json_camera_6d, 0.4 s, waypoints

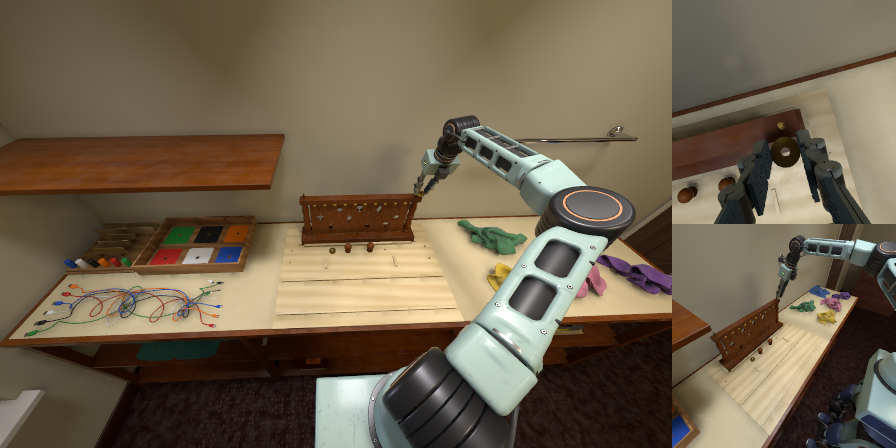R 330 -133 856, -2 43 90, 100 -3 3, 29. Base. Camera 813, 0 -71 -70
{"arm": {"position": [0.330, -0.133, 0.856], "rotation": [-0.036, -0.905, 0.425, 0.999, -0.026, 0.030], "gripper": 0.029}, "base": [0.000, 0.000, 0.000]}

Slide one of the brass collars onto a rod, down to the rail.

{"arm": {"position": [0.330, -0.143, 0.864], "rotation": [-0.036, -0.905, 0.424, 0.999, -0.026, 0.028], "gripper": 0.020}, "base": [0.000, 0.000, 0.000]}
